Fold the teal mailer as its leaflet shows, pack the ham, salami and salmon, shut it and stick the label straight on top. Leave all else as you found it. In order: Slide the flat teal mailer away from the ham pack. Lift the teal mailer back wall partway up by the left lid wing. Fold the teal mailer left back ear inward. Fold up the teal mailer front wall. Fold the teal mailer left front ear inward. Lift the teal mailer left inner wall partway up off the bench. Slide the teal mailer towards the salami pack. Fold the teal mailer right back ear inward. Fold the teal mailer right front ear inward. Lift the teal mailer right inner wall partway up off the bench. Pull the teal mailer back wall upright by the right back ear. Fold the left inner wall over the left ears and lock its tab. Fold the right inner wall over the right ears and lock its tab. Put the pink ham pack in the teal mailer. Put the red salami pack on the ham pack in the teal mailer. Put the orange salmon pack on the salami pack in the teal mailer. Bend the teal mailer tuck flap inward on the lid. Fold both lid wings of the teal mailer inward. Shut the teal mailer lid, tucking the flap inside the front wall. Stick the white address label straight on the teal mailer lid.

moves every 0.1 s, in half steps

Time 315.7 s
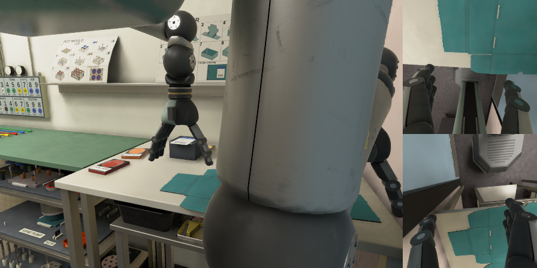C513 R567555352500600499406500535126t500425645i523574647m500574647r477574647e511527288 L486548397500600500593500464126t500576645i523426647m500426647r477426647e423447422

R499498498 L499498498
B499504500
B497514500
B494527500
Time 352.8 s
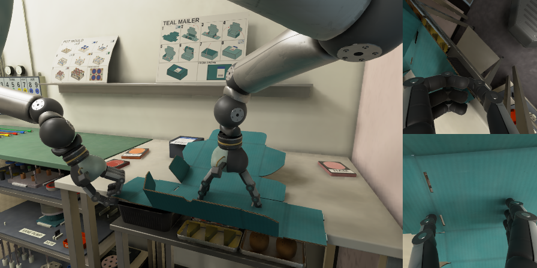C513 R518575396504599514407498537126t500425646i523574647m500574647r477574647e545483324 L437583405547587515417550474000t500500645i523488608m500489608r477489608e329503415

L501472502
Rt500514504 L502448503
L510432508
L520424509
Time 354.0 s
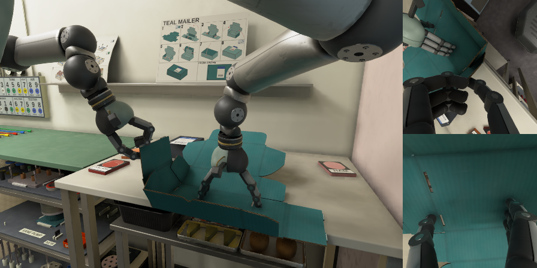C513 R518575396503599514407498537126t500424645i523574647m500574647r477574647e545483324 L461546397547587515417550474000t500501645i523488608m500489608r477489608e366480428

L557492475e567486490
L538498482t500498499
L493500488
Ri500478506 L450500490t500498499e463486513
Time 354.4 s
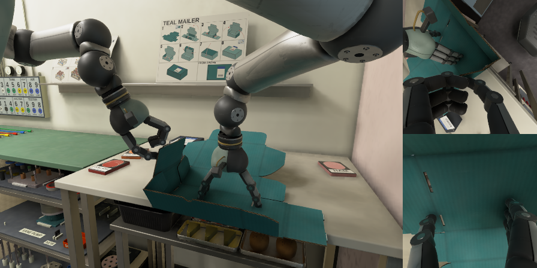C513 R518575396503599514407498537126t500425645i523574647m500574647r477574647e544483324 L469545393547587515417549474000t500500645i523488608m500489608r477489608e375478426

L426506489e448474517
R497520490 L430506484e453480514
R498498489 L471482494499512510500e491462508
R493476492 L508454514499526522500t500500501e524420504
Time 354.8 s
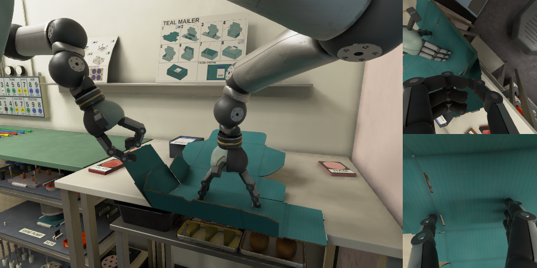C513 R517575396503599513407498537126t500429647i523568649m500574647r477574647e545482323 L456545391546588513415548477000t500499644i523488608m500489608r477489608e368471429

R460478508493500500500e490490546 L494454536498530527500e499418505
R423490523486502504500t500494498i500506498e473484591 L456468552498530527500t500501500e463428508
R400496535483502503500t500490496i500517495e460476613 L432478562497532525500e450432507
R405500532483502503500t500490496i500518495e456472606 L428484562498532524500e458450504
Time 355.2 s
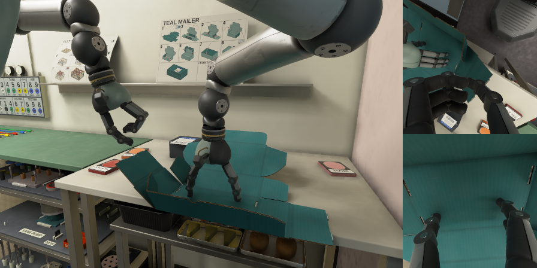C513 R504572400501600505407499538126t500431648i523562650m500574647r477574647e540479339 L450537401529596503404529499000t500500645i523488608m500489608r477489608e363454431

R443514518490502503500i500512496e468480568 L433486559498530524500e471450499
R477526504i500506498e484496531 L443486553498528524500e479442496
R474520504500498500500t500498499 L469490530499518514500e494464494
R445506514500496500500e468502545 L491496508
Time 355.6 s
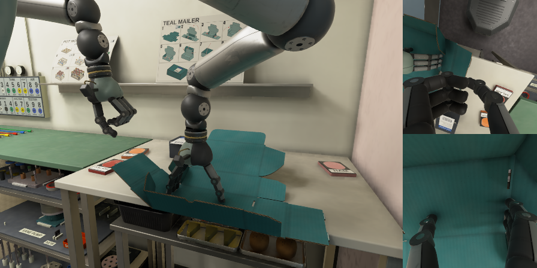C513 R494576404500600500408500538126t500425645i523573647m500574647r477574647e535476349 L438535412514599498403515517000t500500645i523488608m500489608r477489608e358444430

R432504520500496500500e460494557
R430504523500496500500t500499500e459498553 L495502503500500500500
R432504522500496500500t500499500i500502500
R438504516500496500500
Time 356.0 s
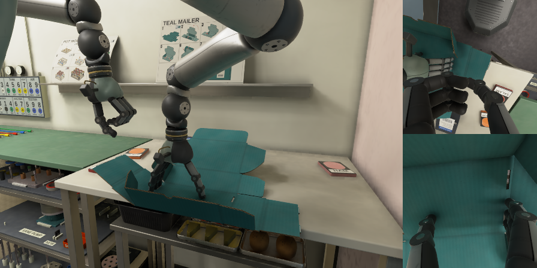C513 R480576409499600500407499536126t500424645i523573647m500574647r477574647e527476360 L437535413514599497403514518000t500500645i523488608m500489608r477489608e358444430

R462504507i500502499
Ri500503499
R497504499i500503498
hold
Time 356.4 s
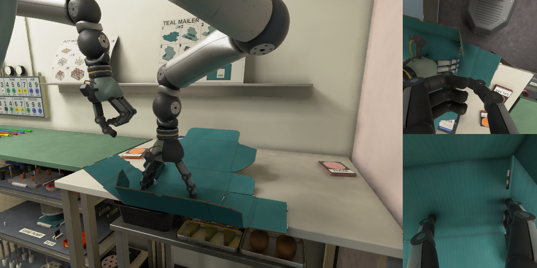C513 R476576410499600500406499535126t500424645i523573647m500574647r477574647e524476363 L437535413514599497403514518000t500500645i523488608m500489608r477489608e358444430

Ri500504498
hold
L498500497
hold
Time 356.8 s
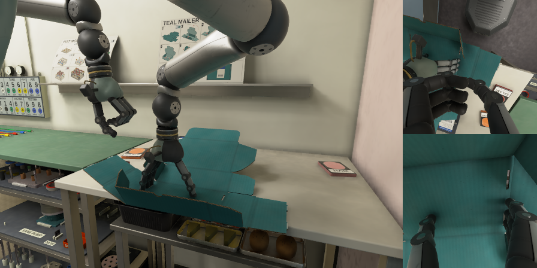C513 R475576410499600500406499535126t500424645i523573647m500574647r477574647e524476363 L437535412514599497403514518000t500500645i523488608m500489608r477489608e358444430

Ri500504499
hold
hold
hold
Ri500504498 Lt500504502i500500504m500499504r500499504
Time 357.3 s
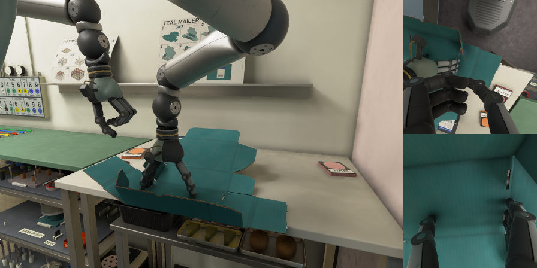C513 R475576410499600500406499535126t500424645i523574647m500574647r477574647e524476363 L437535412514599497403514518000t500500645i523488608m500489608r477489608e358444430

Lt500522507i500491521m500491521r500490522
Lt500546508i500467536m500467536r500466537
Rt500499499 Lt500560502i500451532m500451532r500450532
Lt500555494i500449515m500449515r500449515
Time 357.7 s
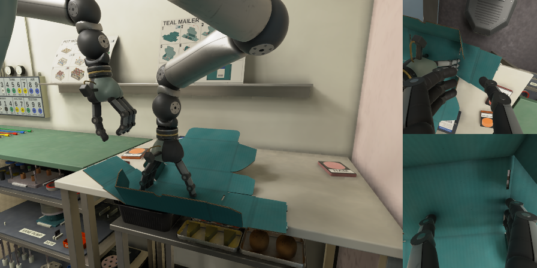C513 R475576410499600500406499535126t500424645i523574647m500574647r477574647e524476363 L437535412514599497403514518041t500528653i523469639m500469639r477469640e358444430

Lt500538492
Lt500521493
Rt500499500 Li500495499m500495499r500495499
hold
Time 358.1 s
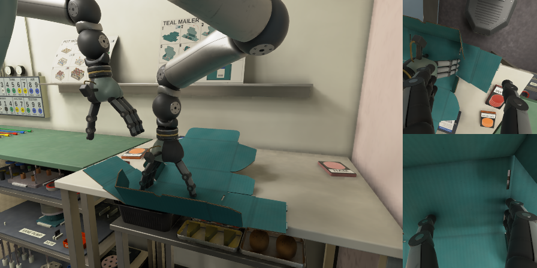C513 R475576410499600500406499535126t500424644i523574647m500574647r477574647e524476363 L437535412514599497403514518126t500574646i523427647m500427647r477427647e358444430

R498494497e499492503
R500476496e501470506
R518468491501500502500i500501500e519466489 L516504495501502502500
R551476481504500507500t500501500i500498501e546474456 L548514487501506506500
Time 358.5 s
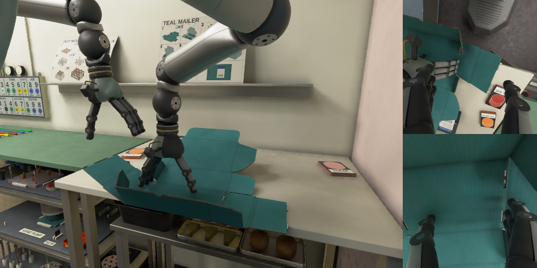C513 R476573410499600500406499535126t500423645i523577645m500574647r477574647e525471362 L438535412514599497403514518126t500575645i523426646m500426646r477426646e360444430

R578490470504498511500i500497501 L576522482501510509500e604486482
R586494465504498511500 L585524482503510510500e612484473
R584492466504500511500e555502416 L585524482505510509500e607498468
R581492468504500511500 L579526483502510508500
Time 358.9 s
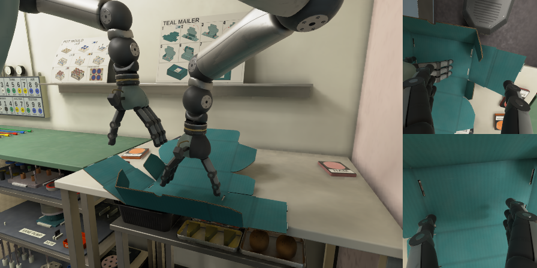C513 R494570403491599504406490534126t500425645i523574646m500574647r477574647e539469345 L456541409506600498404506526126t500575645i523426646m500426646r477426647e383442425

R578494470504500511500 L573524486502510508500
R577492473504500511500 L572526487502510508500
R580492470503500512500 L569536487503508505500
R581492468503498512500 L557550487
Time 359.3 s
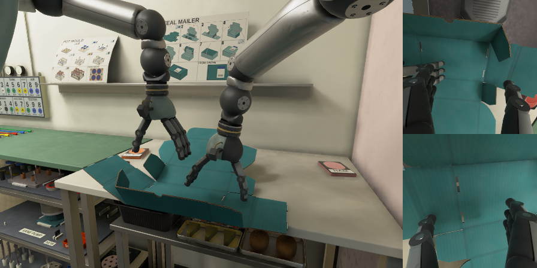C513 R512569397482598507408480533126t500424645i523574646m500574647r477574647e546468328 L472548406500600500405500532126t500575645i523426646m500426646r477426647e403447415

R581492468504498511500 L539566491500502500500
R579494469503500510500 L517576497500502500500
R570488484505500513500 L502580499
R553480510509500523500 L496582500
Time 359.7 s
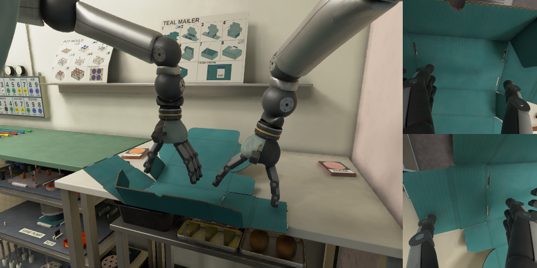C513 R528568391474596509409472532126t500424645i523574646m500574647r477574647e549467316 L478562405499600499406499534126t500575645i523426646m500426646r477426647e411459410

R539474530510500529500 L496570500
R535474535510500532500 L497548499
R537474534510500532500e490500550 L497532499
R537474534511500531500 L497526499
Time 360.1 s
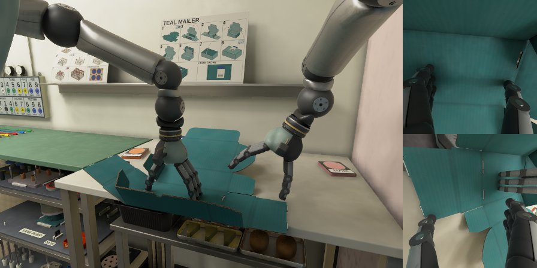C513 R538562398451585517420448528126t500424645i523574646m500574647r477574647e548467321 L478576405500600500406500534126t500576645i523426646m500426646r477425646e413467408

R537472534511500531500 L490522499
R534478533510500532500 L479520503r500501500
R528480532510502524500 L475520505
R514486520 L480520505i500502501r500502501
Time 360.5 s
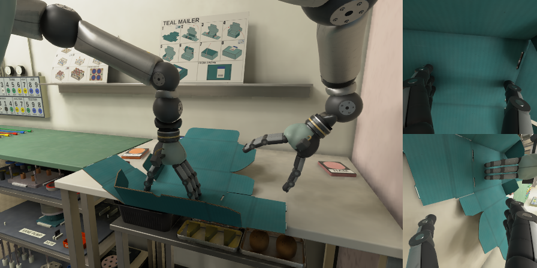C513 R545557405434571523433430524126t500424645i523574646m500574647r477574647e542470338 L477576405500600500406500534126t500575645i523424646m500424646r477424646e411467409

Lm500502501
hold
Li500504502m500503502r500504502
L487520501m500504502r500505502
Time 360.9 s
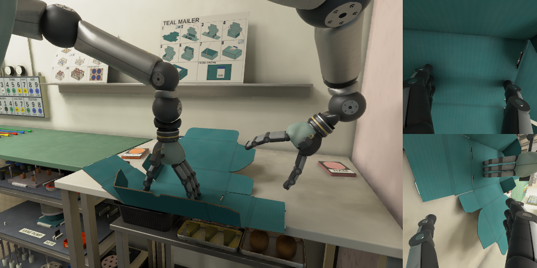C513 R546556406433570524434429523126t500424645i523574646m500574647r477574647e542470339 L477576405500600500406500534126t500575645i523424646m500424646r477424646e411467409

Li500505502
R496500500 Lt500501500m500505502r500506502
Lt500501500i500506502
Lt500501500m500505502
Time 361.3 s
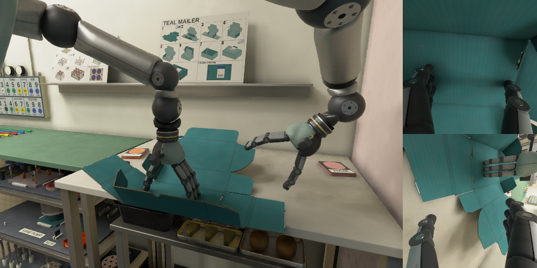C513 R546556406433570524434429523126t500424645i523574646m500574647r477574647e542470339 L477576405500600500406500534126t500576645i523425646m500425646r477425646e411467409

Lr500506502
Lm500505502
Rt500501501i500499501 Li500505502
Rt500517507i500492504m500492504r500492504
Rt500551511i500470510m500473509r500473509 Li500506502r500505502
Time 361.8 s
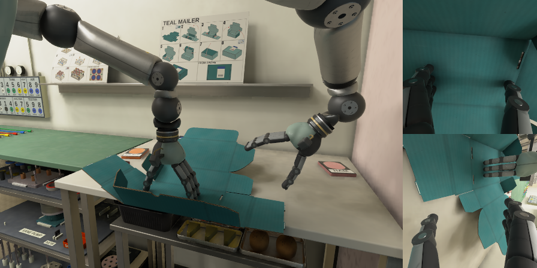C513 R546556406433570524434429523120t500432648i523570649m500570649r477570649e542470339 L477576405501600500406501534126t500576645i523425646m500425646r477426646e411467410

Rt500582502i500449509m500451510r500451510
Rt500599479i500450506m500451506r500451506 Lm500505502r500505503
Ri500467501m500459500r500459500 Lr500506503
Rt500544477m500476498r500476498 Li500506503
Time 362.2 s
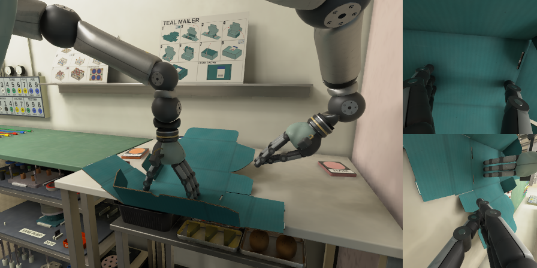C513 R546556406433571524434429523000t500518645i523519657m500528658r477517656e542470339 L477576405501600500406501534126t500576645i523426646m500426647r477426647e411467410

Rt500517490i500488498m500491499r500492499
Rt500509493i500490496m500482496r500497497
Rt500500497i500489485m500477485r500495486
Rt500487500i500493466m500479466r500496467 Lt500499500m500505501
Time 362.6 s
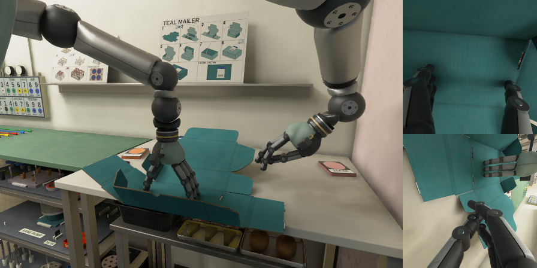C513 R546556406433570524434429523000t500518644i523502646m500526653r477505647e542470339 L477576405501600500406501534126t500576645i523426647m500426647r477426647e410467410

Rt500484500i500504459m500483456r500500459
Rt500484501i500509471m500487461r500507469 Li500506502r500506502
Rt500489501i500509488m500489472r500508485 Lt500499501m500505502
Rt500491501m500500490
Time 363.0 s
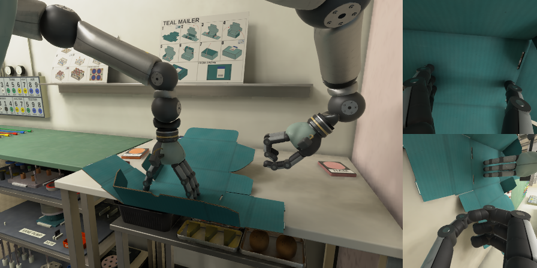C513 R546556406433570524434429523000t500503643i523508611m500513611r477509609e542470339 L477576405501600500406501534126t500577644i523426647m500426646r477426647e410467410

Rt500494501i500504497r500503498 Lt500498501
R497502502m500499499 Lt500498501
R497524514t500499501 L487518501
R497550525 L487516501
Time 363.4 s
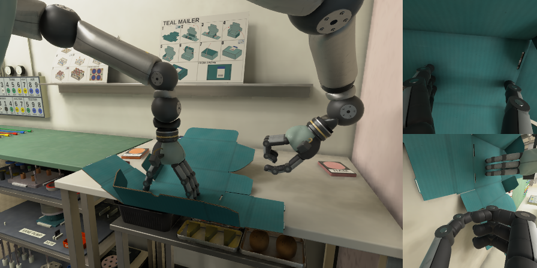C513 R546560408433570524434429523000t500499644i523511608m500513609r477511608e540471342 L477576405501600500406501534126t500576645i523426647m500426646r477426647e410467410

R496562533m500499499 Lt500498501m500504502
R495560534
R480552533500500500500
R466542532t500501501m500499500 Lt500497502
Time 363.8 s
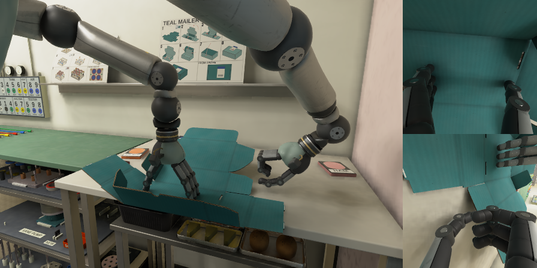C513 R544573415433570523434429523000t500499644i523511608m500512608r477511608e529484354 L477576405501600500406501534126t500576645i523426647m500426647r477426647e410467410

R449526528m500499500
R441508522 L487516501t500497501r500506501
R457486495500502500500t500501500 Lt500497501
R477468469
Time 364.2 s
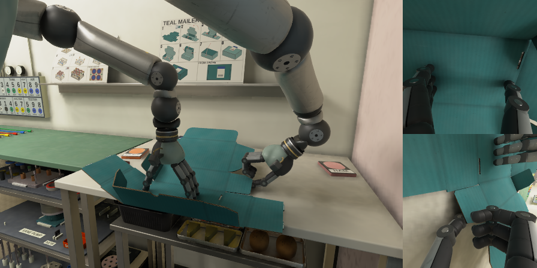C513 R534573417433570524434429524000t500499645i523511608m500511608r477511608e530484353 L476576406501600500406501534126t500576645i523426647m500426647r477427646e410467410

R482456459 Lr500505502
R474452464
R465456477 Li500505501
R458462492
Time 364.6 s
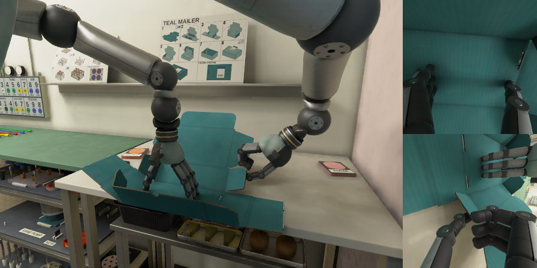C513 R529564411433570524434429524000t500498646i523511608m500511608r477511608e541480336 L476576406501600500406501534126t500576645i523426646m500426647r477427646e410467410

R451470504t500502499 Lr500504502
R449478512t500503498 Lt500496501i500505502
R447488520
R450500525t500503498
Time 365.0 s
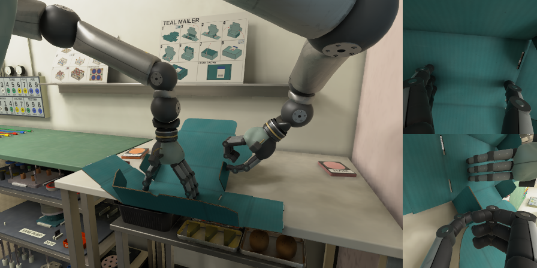C513 R519561415433570524434429524000t500499645i523511608m500511608r477511608e543480331 L476576406501600500406501534126t500576644i523426646m500426647r477426647e410467410

R455508527t500503499 Lr500504502
R465510523 Lt500496502
R477510516
R486510511
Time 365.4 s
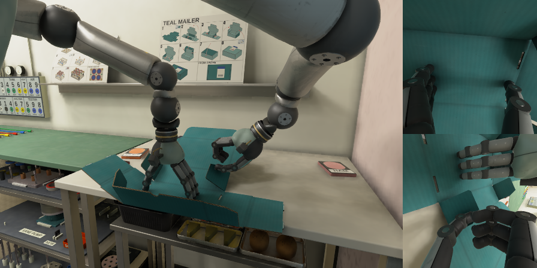C513 R513563419433570524434429524000t500502644i523511608m500511608r477511608e541483335 L476576406501600500406501534126t500576644i523426646m500426647r477426647e410467410

R493506504 Lm500504501
R500498500 Lt500496502
R527478491t500499501 Lr500504501
R555458479
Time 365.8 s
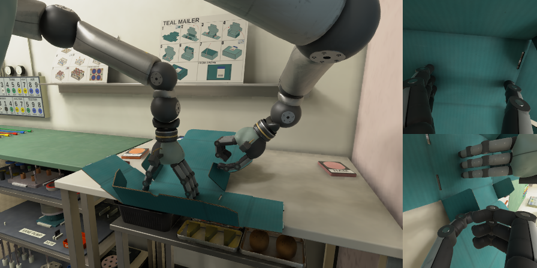C513 R517561418433570524434429524000t500502645i523511608m500511608r477511608e541482335 L476576406501600500406501534126t500576645i523426646m500426646r477426647e410467410

R568460462500502500500t500498501 Li500505503
R573468447500504500500
R567476432500506500500 Lm500504502
R552482424500506500500 Lt500496502
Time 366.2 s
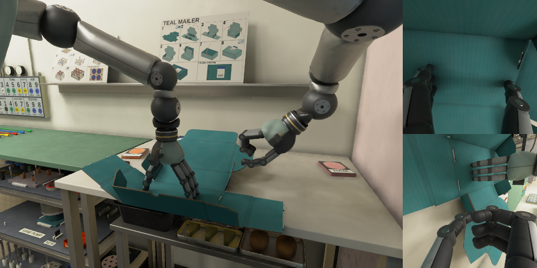C513 R530555408434570526435429526000t500501645i523511608m500511608r477511608e546476326 L476576406501600500406501534126t500576645i523426647m500426646r477426647e410467410

R525492413500506500500e525480413 Li500506502
R499500405500506500500e522484396
R484504400500504500500
R482504401500504500500
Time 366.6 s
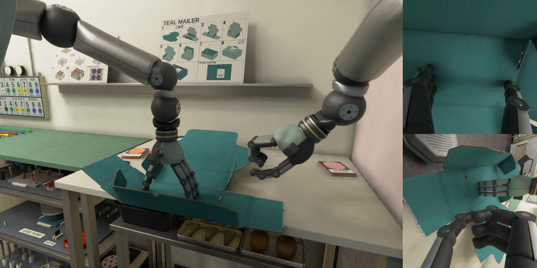C513 R532554385435570529436429528000t500500645i523511608m500511608r477511608e550472303 L476576406501600500406501534126t500576645i523426647m500426647r477426647e410467410

R481504402500506500500
R481508402500506500500 Lr500503502
R480512405500506500500 Lt500495502
R476520409498506501500
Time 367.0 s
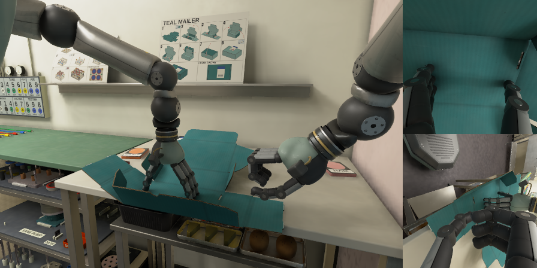C513 R528557364437571532437429532000t500500645i523511608m500511608r477511608e548465282 L476576406501600500406501534126t500576645i523426647m500426647r477426647e410467410

R463540434498506501500 Li500506501r500503501
R449560461500504500500
R436560499500504500500
R433548524500506500500
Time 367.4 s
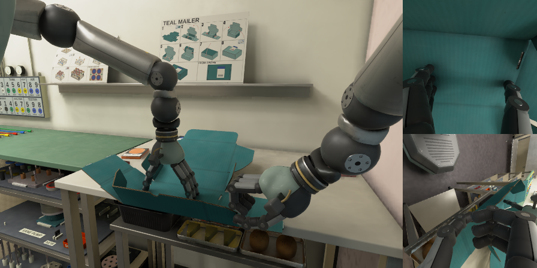C513 R519567357438571534438429534000t500500645i523511608m500511608r477511608e547464277 L476576406501600500406501534126t500576645i523426646m500426647r477426647e410467410

R455526522
hold
R497498499
Li500505503
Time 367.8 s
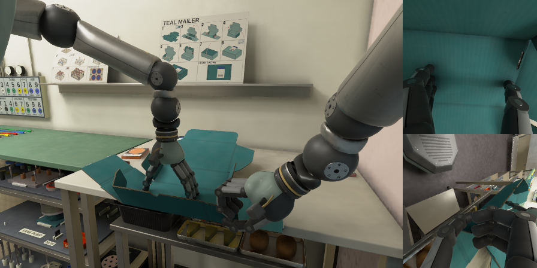C513 R513571360438571535439429535000t500500645i523511608m500511608r477511608e547466279 L476576406501600500406501534126t500576645i523426646m500426647r477426647e410467410

hold
hold
R499500503 Lt500496501r500504501
R501500502
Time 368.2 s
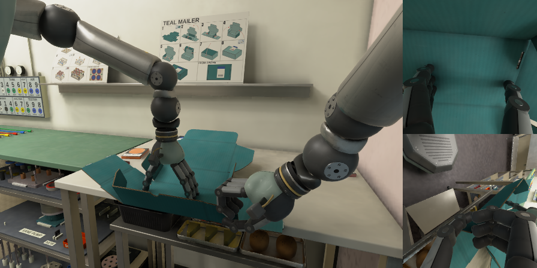C513 R513571360439571535439429535000t500500645i523511608m500511608r477511608e547466279 L476576406501600500406501534126t500575645i523426647m500426647r477426647e410467410

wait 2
Lt500496502m500505501
hold
R506490517
R522476548
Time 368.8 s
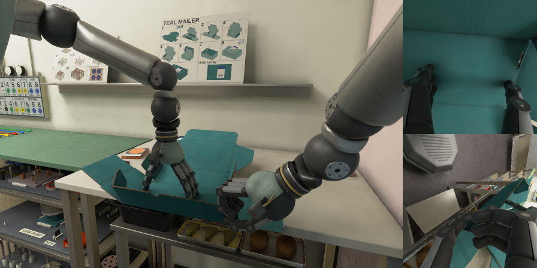C513 R514570361439571535439429535000t500500645i523511608m500511608r477511608e547467280 L476576406501600500406501534126t500576645i523426647m500426646r477426646e410467410

R525472564 Lm500504502
R514480562500500500500 Li500506501
R501488556
R487490552
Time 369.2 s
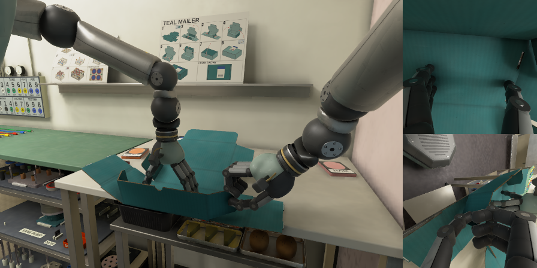C513 R518566375438570535439429535000t500500645i523511608m500511608r477511608e549471287 L476576406501600500406501534126t500576645i523426646m500426646r477426646e410467410

R475492548e504512535 Li500505502
R465494542t500501499
R458494535
R453496523 Lt500495502
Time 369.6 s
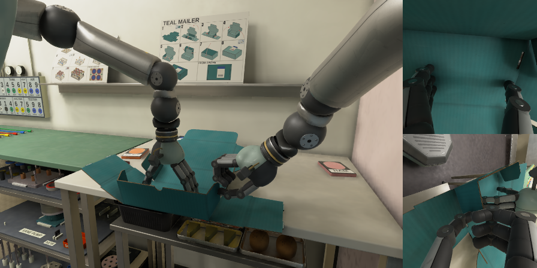C513 R511565384438571535439429535000t500500645i523511608m500511608r477511608e549473293 L476576406501600500406501534126t500576645i523426646m500426646r477426646e410467410

R454496509 Lr500503501
R450494495 Lt500495503r500503502
R458494488
R469498491
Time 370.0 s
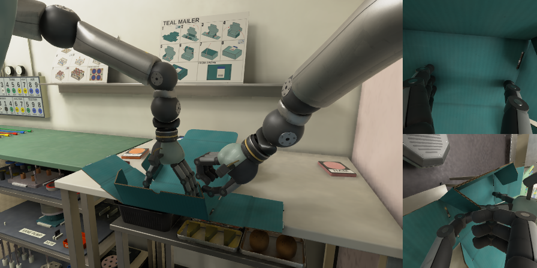C513 R502564384439571535439429535000t500500645i523511608m500511608r477511608e549474293 L476576406500600500406500534126t500576645i523426646m500426646r477426647e410467410

R481500495 Li500505503
Lm500504502
R514498501 Lt500496501
R548494502
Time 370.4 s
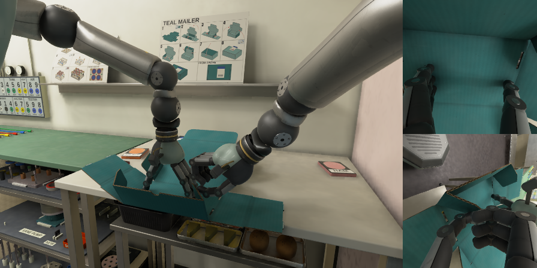C513 R500564383438570535439429535000t500500645i523511608m500511608r477511608e549474293 L476576406500600500406500534126t500575646i523426647m500426647r477426647e410467410

R573494489 Lm500505502
R578500463 Li500506502r500504501
R573506442498508497500
R560510433493522492500 Li500506501
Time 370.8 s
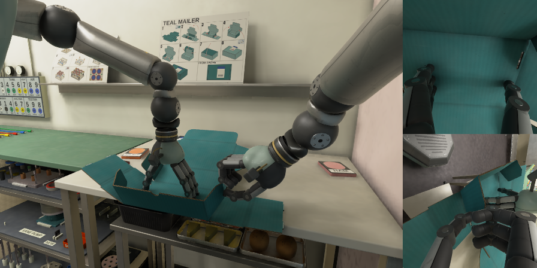C513 R517564377440571536439430537000t500500645i523511608m500511608r477511608e549470287 L476576406501600500406501534126t500576645i523426647m500426647r477426647e410467410

R554512430488532488500
R550512432487534487500
R547522439488534488500 Li500505502
R542540449488534488500
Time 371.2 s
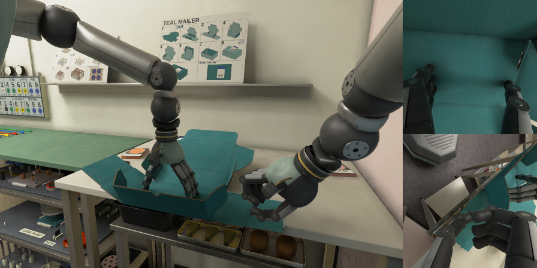C513 R529568362456579543445439557000t500500645i523511608m500511608r477511608e546461274 L476576406501600500406501534126t500576645i523426646m500426647r477426647e410467410

R531558470487534487500
R521574492487534487500 Li500505502
R517564525489526490500
R523534558
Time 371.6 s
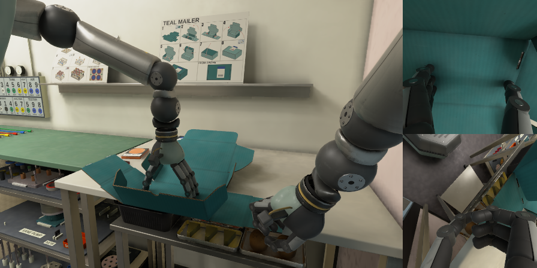C513 R535582360473586544456449574000t500500645i523511608m500511608r477511608e547465276 L476576406501600500406501534126t500576645i523426646m500426647r477426647e410467410

R522510559499504498500
R509500530
hold
hold
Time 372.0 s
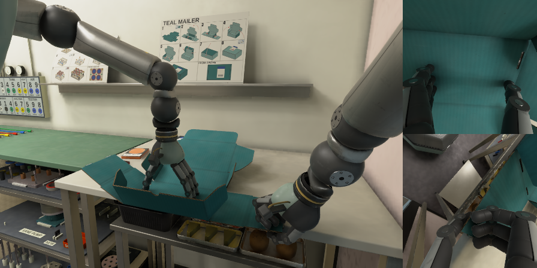C513 R539583368474586544457449575000t500500645i523511608m500511608r477511608e548469281 L476576406501600500406501534126t500576645i523426646m500426647r477426647e410467410

Rt500500501 Lm500505501
R498494501
R498472504
R496444505
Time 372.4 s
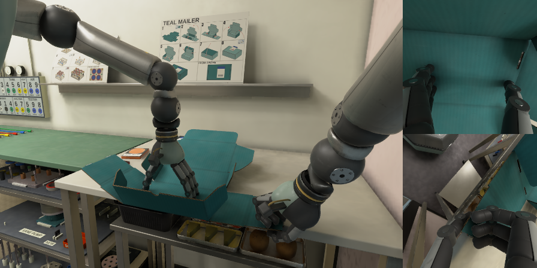C513 R539581368475586544457450575000t500500646i523511608m500511608r477511608e547468280 L476576406501600500406501534126t500576645i523426646m500426646r477426647e410467410

R489428504t500500499 Lm500504502
R483422506
R472418508
R460416515
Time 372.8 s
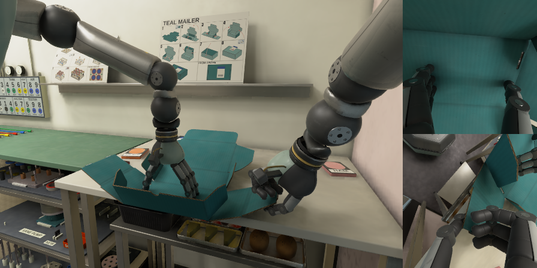C513 R535564369475586544457449575000t500499645i523511608m500511608r477511608e546461275 L476576406501600500406501534126t500576645i523426646m500426646r477426646e410467410

R446422519
R436430522t500502499
R428442524
R422456526t500503499
